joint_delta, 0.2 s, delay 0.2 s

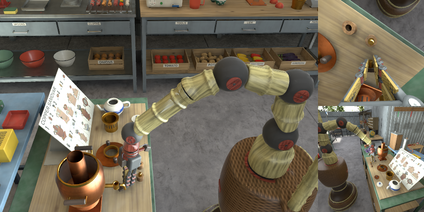R joints -6 6 62 68 8 38 -42, 622 88 47, 10 9 -99, -67 74 0, 16. Torso joints 150. Camera 458 771 1072, 4 -76 -65, -100 -8 3

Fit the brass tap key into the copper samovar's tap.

R507490500519472479680484
